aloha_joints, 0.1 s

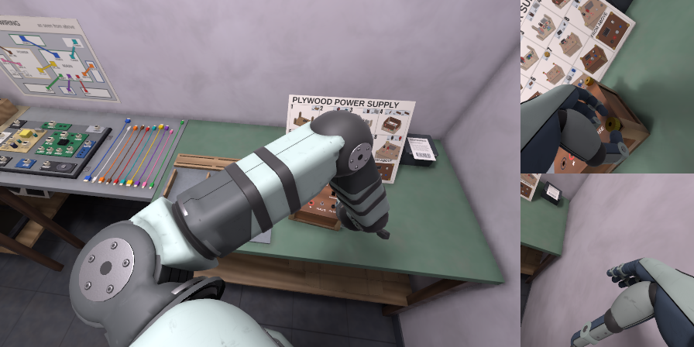R joints 166 -1 -85 100 -79 -37 -11, 332 -454 549, 0 0 -100, 100 0 0, 81, tips 13 -10 103, 18 89 104, 3 90 105, -11 90 102. L joints 106 -12 21 89 41 12 38, 543 112 86, -1 1 -100, -89 -45 1, 15, tips 14 -20 91, 14 -59 91, 6 -37 62, -8 -34 55. Torso joints 837. Base. Head 43 52. Camera 109 50 763, 45 42 -79, 69 -73 0
[1.849, -0.212, 0.367, 1.548, 0.712, 0.211, 0.660, 0.19, 0.014, -0.020, 0.091, 0.014, -0.059, 0.091, 0.006, -0.037, 0.062, -0.008, -0.034, 0.055, 2.892, -0.023, -1.488, 1.742, -1.374, -0.652, -0.185, 1.00, 0.013, -0.010, 0.103, 0.018, 0.089, 0.104, 0.003, 0.090, 0.105, -0.011, 0.090, 0.102, 0.837, 0.000, 0.000, 0.000, 0.757, 0.906]

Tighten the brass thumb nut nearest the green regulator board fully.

[1.845, -0.213, 0.366, 1.547, 0.711, 0.215, 0.662, 0.19, 0.015, -0.020, 0.091, 0.014, -0.059, 0.091, 0.006, -0.037, 0.062, -0.008, -0.034, 0.055, 2.892, -0.023, -1.488, 1.743, -1.374, -0.652, -0.185, 1.00, 0.013, -0.010, 0.103, 0.018, 0.089, 0.104, 0.003, 0.090, 0.105, -0.011, 0.090, 0.102, 0.837, 0.000, 0.000, 0.000, 0.756, 0.906]
